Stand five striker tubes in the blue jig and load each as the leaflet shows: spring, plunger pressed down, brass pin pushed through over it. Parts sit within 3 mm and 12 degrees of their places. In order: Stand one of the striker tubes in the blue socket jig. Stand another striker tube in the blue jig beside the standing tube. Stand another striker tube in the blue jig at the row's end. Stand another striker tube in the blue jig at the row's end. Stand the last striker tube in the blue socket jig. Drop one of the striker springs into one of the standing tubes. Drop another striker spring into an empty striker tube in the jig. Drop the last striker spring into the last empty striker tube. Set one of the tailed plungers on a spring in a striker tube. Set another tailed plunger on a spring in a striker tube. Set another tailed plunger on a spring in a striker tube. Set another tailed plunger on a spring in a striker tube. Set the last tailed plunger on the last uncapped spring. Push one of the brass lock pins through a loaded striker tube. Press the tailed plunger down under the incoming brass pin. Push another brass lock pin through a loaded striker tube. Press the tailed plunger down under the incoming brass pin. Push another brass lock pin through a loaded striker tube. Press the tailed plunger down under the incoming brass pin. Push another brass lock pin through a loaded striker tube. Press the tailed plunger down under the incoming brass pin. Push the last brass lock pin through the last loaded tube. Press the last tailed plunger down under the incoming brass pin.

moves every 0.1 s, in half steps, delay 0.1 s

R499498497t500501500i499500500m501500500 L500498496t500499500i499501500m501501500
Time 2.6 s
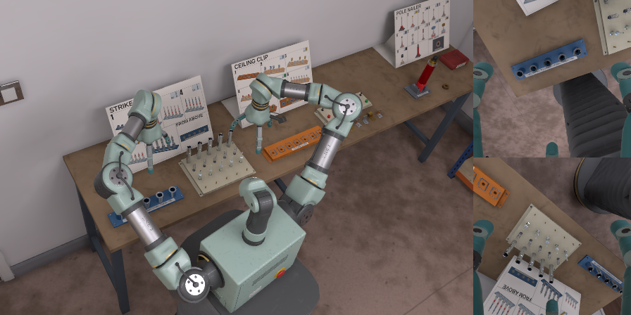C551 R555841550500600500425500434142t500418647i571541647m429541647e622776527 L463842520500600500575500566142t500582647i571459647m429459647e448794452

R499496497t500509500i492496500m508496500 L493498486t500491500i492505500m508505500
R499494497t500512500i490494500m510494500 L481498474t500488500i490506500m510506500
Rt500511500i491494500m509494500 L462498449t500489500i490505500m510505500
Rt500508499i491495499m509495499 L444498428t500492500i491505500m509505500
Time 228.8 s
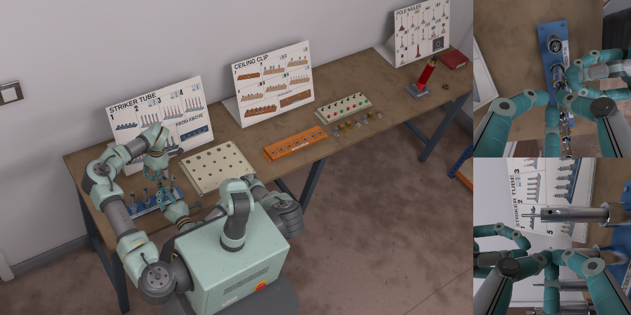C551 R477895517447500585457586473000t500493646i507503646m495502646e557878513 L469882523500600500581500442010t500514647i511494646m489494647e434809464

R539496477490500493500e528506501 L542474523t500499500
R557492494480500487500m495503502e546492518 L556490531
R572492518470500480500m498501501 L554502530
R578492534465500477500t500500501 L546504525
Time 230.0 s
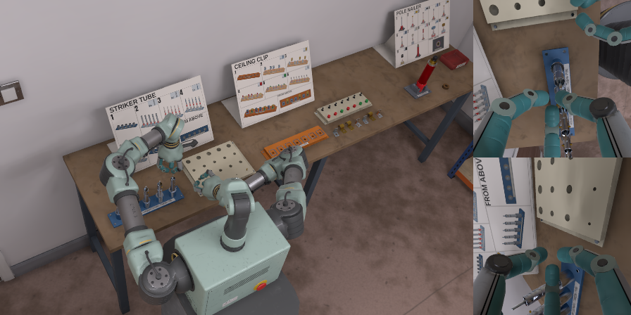C551 R514898533458562567487568428015t500485647i513508647m487508647e595852530 L481879531500600500581500442009t500513647i511494646m489494647e447808470

R582502558459500476500
R579502558460500477500
R579502558461500475500
R579502558461500475500
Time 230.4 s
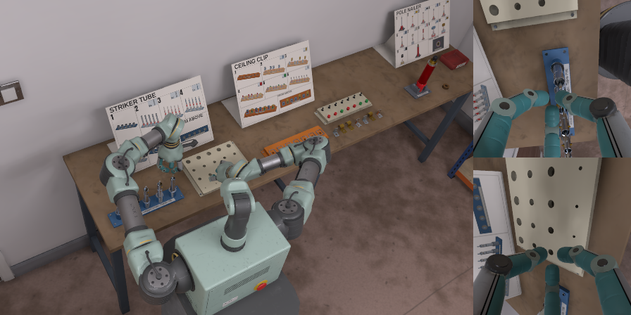C551 R529899544469582549496550414015t500485647i513508647m487508647e612835529 L481879531500600500581500442009t500513647i511494646m489494647e446808470

R577502557459500476500
R576502559459500476500
R576502559459500476500
R577504557461500475500
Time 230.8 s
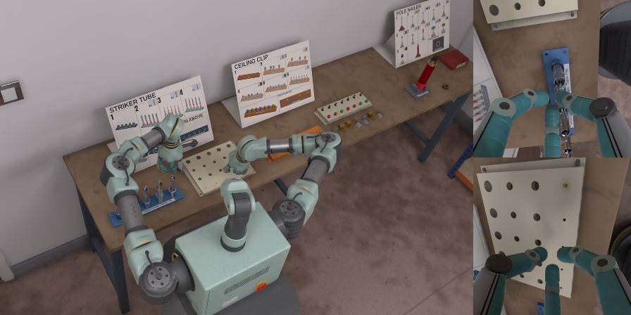C551 R544901555483595527502527404015t500485647i513508647m487508647e620826527 L481879531500600500581500442009t500513647i511494646m489494647e446808470

R574510555461500475500
R568518549465500477500
R548534533475500484500
R527550517485500490500
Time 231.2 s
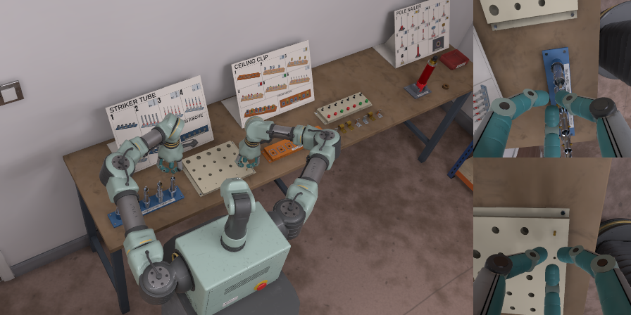C551 R557904564497600504504504400015t500485647i513508647m487508647e618824528 L481879531500600500581500442009t500513647i511494646m489494647e446808470

R509554504
R503546499e477518509
R499528497e484510506
hold
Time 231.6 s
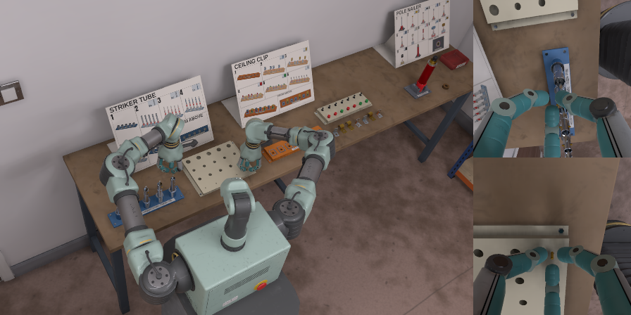C551 R559913566500600500504500400015t500485647i513508647m487508647e614828529 L481879531500600500581500442009t500513647i511494646m489494647e446808470

R499500497
hold
L500498496
Rt500505500i497498500m504498500
Rt500506500i496497500m504497500
Rt500506500i496497500m505497500
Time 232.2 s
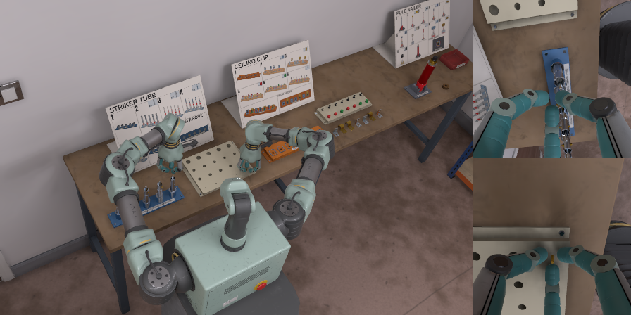C551 R559914566500600500504500400013t500486647i513508647m488507647e614828529 L481879531500600500581500442009t500513647i511494646m489494647e446808470

Rt500506500i495497500m505497500
Rt500506500i495497500m505497500
Rt500502500i495497500m505497500
Rt500503498i496498497m505497497
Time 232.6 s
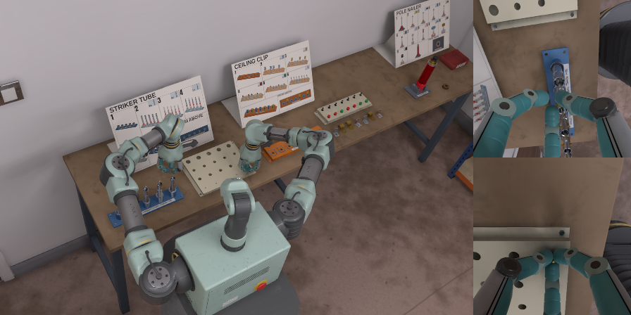C551 R559914566500600500504500400001t500493648i509505648m492505648e614828529 L481879531500600500581500442009t500513647i511494646m489494647e446808470

Rt500505496i494497495m507496495
Rm506497495
hold
R499494497t500504498
